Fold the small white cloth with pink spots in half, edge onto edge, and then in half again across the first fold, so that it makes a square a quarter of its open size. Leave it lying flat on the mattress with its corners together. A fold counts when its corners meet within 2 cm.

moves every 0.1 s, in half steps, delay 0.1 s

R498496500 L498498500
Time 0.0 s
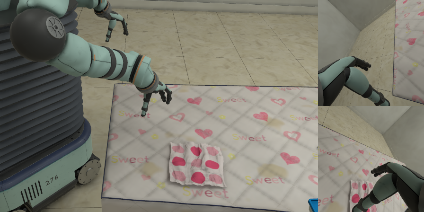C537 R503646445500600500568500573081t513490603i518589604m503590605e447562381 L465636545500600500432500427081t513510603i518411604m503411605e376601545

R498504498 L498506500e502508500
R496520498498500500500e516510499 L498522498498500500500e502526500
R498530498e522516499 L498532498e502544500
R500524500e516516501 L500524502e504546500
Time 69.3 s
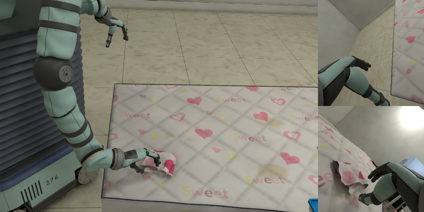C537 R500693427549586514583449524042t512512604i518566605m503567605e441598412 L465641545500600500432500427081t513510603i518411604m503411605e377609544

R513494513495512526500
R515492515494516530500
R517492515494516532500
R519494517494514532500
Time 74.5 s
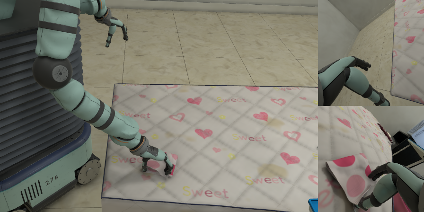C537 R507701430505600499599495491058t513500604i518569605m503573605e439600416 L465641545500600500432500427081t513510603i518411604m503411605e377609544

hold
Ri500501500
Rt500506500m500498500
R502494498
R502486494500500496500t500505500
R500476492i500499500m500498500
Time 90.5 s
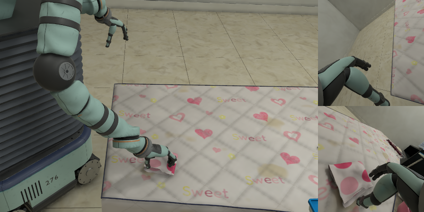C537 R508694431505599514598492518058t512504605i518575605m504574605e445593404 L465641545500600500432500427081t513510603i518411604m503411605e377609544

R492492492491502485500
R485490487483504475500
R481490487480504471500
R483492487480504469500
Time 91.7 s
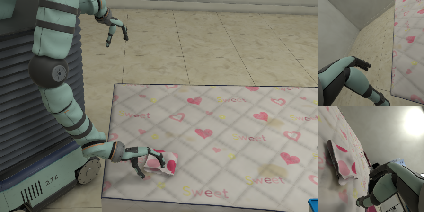C537 R502693423558578476582447524059t512504605i518575605m504575605e437601418 L465641545500600500432500427081t513510603i518411604m503411605e377609544

R492498494489502481500
hold
hold
R500498500500502500500
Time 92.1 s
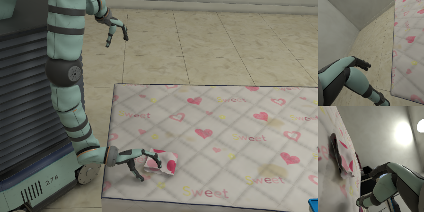C537 R501693422568567469574439528059t512504605i518575605m504575605e443605426 L465641545500600500432500427081t513510603i518411604m503411605e377609544

R500498500
R500496500500498500500
R498496506508490506500
R495498514515480511500
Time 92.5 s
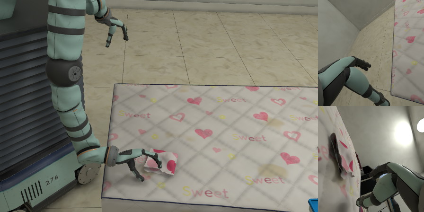C537 R501693422568567469574439528059t512504605i518575605m504575605e443605426 L465641545500600500432500427081t513510603i518411604m503411605e376609544

R493500516519474513500
R493500516519474515500
R495498516519474515500
R493500516519474515500
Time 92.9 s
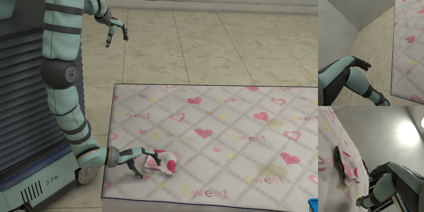C537 R500694426564576490575442533059t512504605i518575605m504575605e442602419 L465641545500600500432500427081t513510603i518411604m503411605e377609544

R495500516519474515500
R495500516519476515500
R499504516519476515500
R503506514519476515500
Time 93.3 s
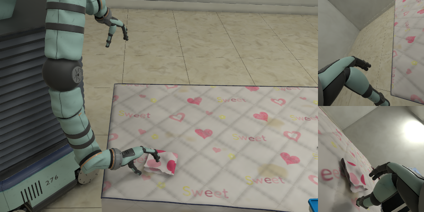C537 R498694430554583513574445539059t512504605i518575605m504575605e446599413 L465641545500600500432500427081t513510603i518411604m503411605e377609544

R505508512517478515500
R507506510515482513500
R511502511510488509500
R512500509504494504500
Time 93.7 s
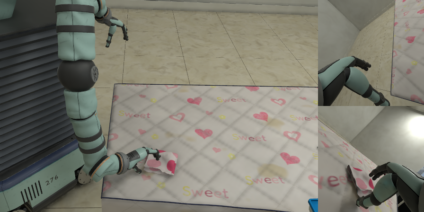C537 R499697433541585532573448544058t512504605i518575605m504575605e455601415 L465641545500600500432500427081t513510603i518411604m503411605e377609544

R512500509
R512498509
R511498511
R512498509
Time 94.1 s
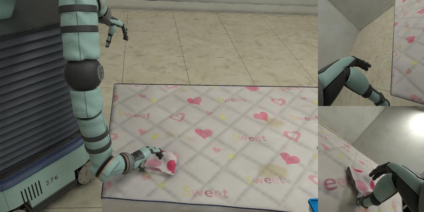C537 R501697435538586534573449545058t513504605i518575605m504575605e458601415 L465641545500600500432500427081t513510603i518411604m503411605e376609544

R508498506t500498499
hold
hold
hold
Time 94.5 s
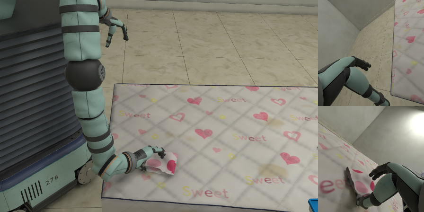C537 R503697436538586534573449545059t513504604i518575605m504575605e458601416 L465641545500600500432500427081t513510603i518411604m503411605e377609544

R492496498t499499500
R486496493
R483494489498504498500t499499501
R483492487496506496500
